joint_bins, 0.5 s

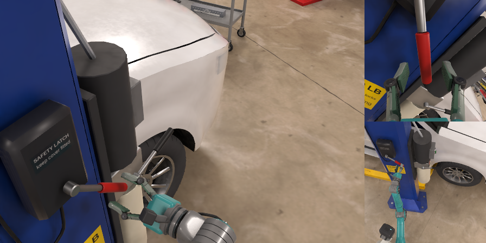R joints -39 73 92 -13 -76 -38, 962 465 1541, 90 44 0, 33 -67 67, 58. Camera 465 618 2194, 64 -40 -66, -53 -85 1

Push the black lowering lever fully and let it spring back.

162 105 160 164 120 143 109
